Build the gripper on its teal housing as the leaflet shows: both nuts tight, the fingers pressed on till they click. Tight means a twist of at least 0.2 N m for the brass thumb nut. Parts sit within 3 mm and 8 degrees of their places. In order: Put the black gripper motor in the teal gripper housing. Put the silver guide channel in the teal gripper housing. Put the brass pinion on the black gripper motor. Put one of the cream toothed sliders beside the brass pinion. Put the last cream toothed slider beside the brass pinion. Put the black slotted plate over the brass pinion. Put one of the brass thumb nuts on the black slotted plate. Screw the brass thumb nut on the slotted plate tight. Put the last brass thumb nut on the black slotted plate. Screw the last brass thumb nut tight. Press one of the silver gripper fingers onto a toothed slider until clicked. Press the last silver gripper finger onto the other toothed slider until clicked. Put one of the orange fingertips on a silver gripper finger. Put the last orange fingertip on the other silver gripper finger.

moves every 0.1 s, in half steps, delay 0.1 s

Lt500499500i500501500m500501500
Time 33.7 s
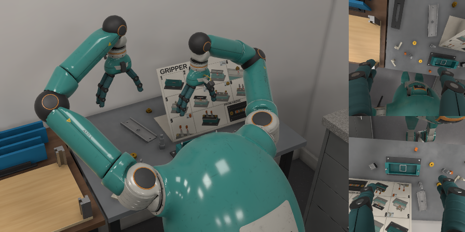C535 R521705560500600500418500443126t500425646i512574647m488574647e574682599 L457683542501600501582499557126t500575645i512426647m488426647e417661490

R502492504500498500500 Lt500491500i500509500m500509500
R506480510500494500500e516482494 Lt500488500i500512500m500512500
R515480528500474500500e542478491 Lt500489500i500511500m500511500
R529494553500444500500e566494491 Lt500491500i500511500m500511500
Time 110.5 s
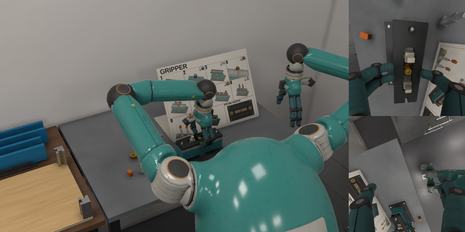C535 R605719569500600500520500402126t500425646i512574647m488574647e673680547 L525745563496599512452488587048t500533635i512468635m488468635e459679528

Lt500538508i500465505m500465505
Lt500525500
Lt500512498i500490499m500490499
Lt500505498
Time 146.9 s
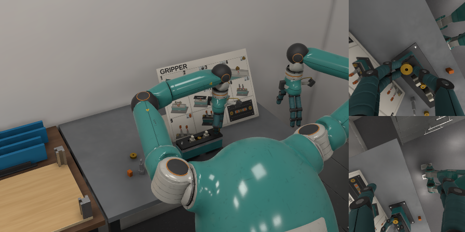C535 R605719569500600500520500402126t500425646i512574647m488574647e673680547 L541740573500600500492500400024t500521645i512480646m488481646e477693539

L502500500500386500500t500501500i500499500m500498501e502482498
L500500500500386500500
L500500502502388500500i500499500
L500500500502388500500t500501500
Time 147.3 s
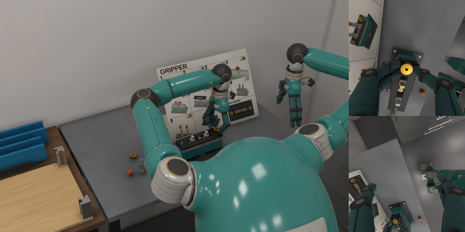C535 R605719569500600500520500402126t500425646i512574647m488574647e673680547 L541740573500600500570500429026t500522645i512479646m488479647e476690538

L500500500500388500500
L500500502500388500500
L500500502502388500500
L500500500502388500500
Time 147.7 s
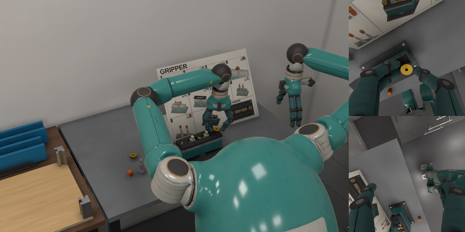C535 R605719569500600499520499402126t500425646i512574647m488574647e673680547 L542740573500600500600500505027t500523645i512478647m488479647e477688538

L500500500500388500500e500484496
L500500502500388500500
L500500502502388500500
L498500500502388500500
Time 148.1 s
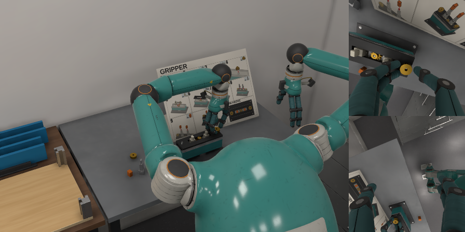C535 R605719569500600500520500402126t500425646i512574647m488574647e673681547 L542740573500600500562500578027t500523645i512478647m488479647e477685537

L498500500500388500500
L498500500500388500500e500480494
L500500500500386500500
L500500500502386500500
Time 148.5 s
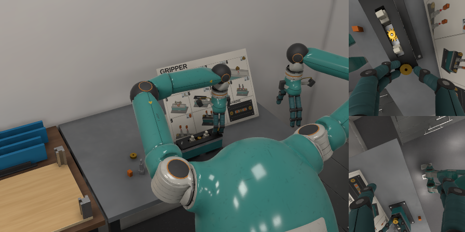C535 R605719569500600499520499402126t500425646i512574647m488574647e673681547 L541740573500600500483500599027t500523645i512478647m488479647e477681536

L500500500502388500500
L498500500500388500500
L498500498500388500500
L500500498500388500500e504476492
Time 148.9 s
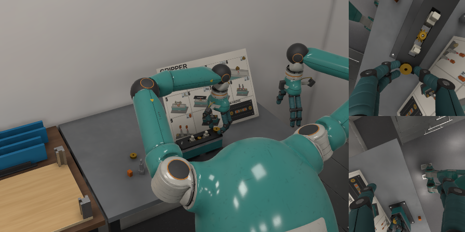C535 R605719569500600500520499402126t500425646i512574647m488574647e673681547 L541740573500600500415500552027t500523645i512478647m488479647e477678535

L500504498502388500500
L500506500502396500500
L500504500500434500500
hold
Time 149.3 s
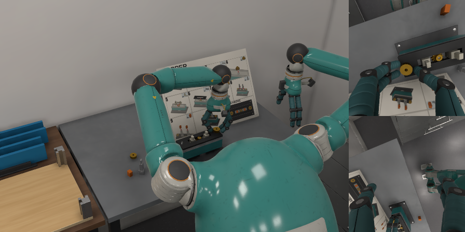C535 R605719569500600500520499402126t500425646i512574647m488574647e673681547 L541740573500600500403500477027t500523645i512478647m488479647e479673534

hold
L500500500500500500500
hold
Lt500496500i500504500m500504500
L500500500500504500500t500495500i500505500m500505500
L500500500500506500500m500505500
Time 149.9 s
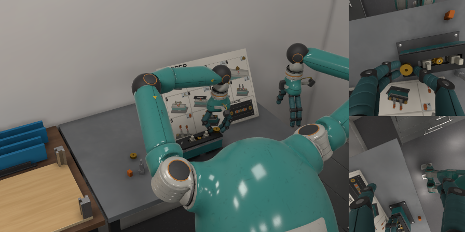C535 R605719569500600500520500402126t500425646i512574647m488574647e673681547 L541741573500600500404500473024t500521645i512480647m488480647e479673534

L500500500500508500500t500498500i500505500m500505500
L500500500500512500500t500501500i500501500m500505500
L498500500500522500500t500490496i500507497m500507497
L498502500500538500500t500480491i500514494m500513494
